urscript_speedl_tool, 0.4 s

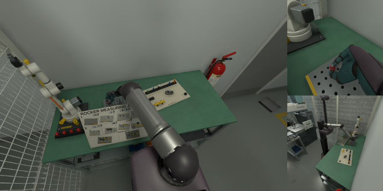R -302 868 581, -37 83 -42, -76 -1 65, 4, tips 15 33 124, 16 58 125, 7 45 63, -10 43 56, -22 41 51. Base. Head -11 53. Camera 927, 0 80 60, 100 0 0

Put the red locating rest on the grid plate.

speedl(in_tool([-0.014, -0.006, 0.020, 0.00, 0.00, 0.00]), a=5)
rq_move(255)
set_thumb([0.000, 0.000, 0.000])
set_index([0.000, 0.000, 0.000])
set_middle([0.000, 0.000, 0.000])
set_ring([0.000, 0.000, 0.000])
set_little([0.000, 0.000, 0.000])
set_base([0.000, 0.000, 0.000])
set_head([0.00, 0.00])
